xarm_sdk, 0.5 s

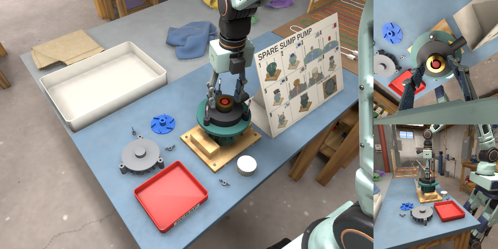R 490 -63 199, 1 0 -100, -22 -97 0, 66. Base. Camera 65 292 724, 57 -30 -76, -50 -87 -3
arm.set_servo_cartesian([489.7, -62.7, 198.5, -179.9, -0.6, -13.0])
arm.set_gripper_position(408)
base.move(0.0, 0.0, 0.0)

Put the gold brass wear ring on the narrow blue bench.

arm.set_gripper_position(224)
